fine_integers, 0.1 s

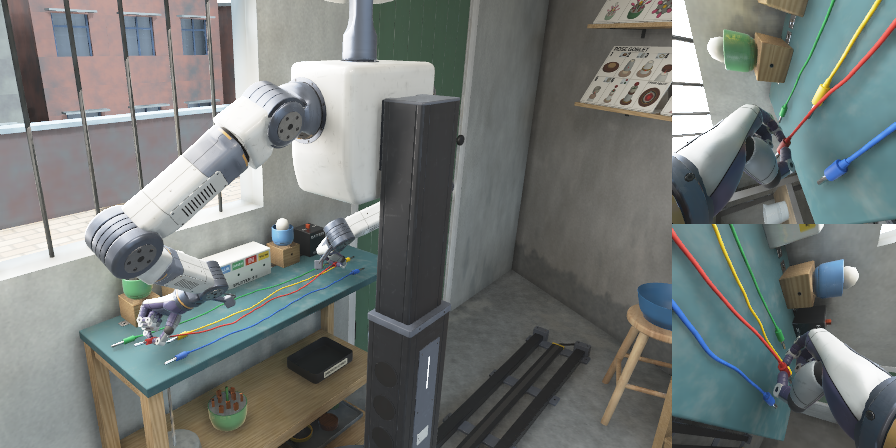R 339 -269 35, -2 -61 -79, 100 -2 0, 3, tips 17 34 106, 18 58 108, 6 44 63, -10 41 57, -22 42 51. L 358 373 35, 2 62 -79, -100 3 0, 2, tips 18 -34 106, 18 -58 108, 6 -45 63, -10 -41 56, -22 -41 51. Base. Camera -659 855 711, 63 -70 -34, -74 -67 1
33919,-26887,3514,18656,18230,-6417,272,1737,3359,10613,1824,5821,10809,627,4442,6324,-1013,4132,5681,-2157,4155,5137,35836,37261,3539,-18031,18629,6235,247,1811,-3364,10649,1818,-5767,10845,620,-4455,6295,-995,-4142,5640,-2159,-4128,5135,0,0,0

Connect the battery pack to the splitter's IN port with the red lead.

33944,-26873,3494,18649,18209,-6442,4,1768,3933,10299,1933,5109,10452,628,4528,6234,-1038,4159,5672,-2121,4153,5119,35861,37313,3515,-18035,18620,6256,0,1930,-4086,10238,2052,-4854,10354,621,-4460,6284,-1013,-4272,5587,-2149,-4203,5072,7,-1,-1
